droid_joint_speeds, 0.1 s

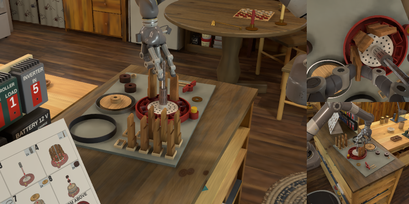R joints -3 45 -1 78 -16 72 -170, 689 36 178, -8 4 -100, -86 50 9, 4, tips 0 -14 175, 30 95 176, 0 13 177, -30 96 176. Torso joints 841. Base. Camera 78 1393 806, 36 -81 -46, -91 -41 1

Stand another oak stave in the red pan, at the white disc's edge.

[0.18, 0.05, 0.28, 0.03, -0.19, -0.10, 0.17, 1.00, 0.000, 0.000, 0.000, 0.000, 0.000, 0.000, 0.000, 0.000, 0.000, 0.000, 0.000, 0.000, 0.005, 0.000, 0.000, 0.00]
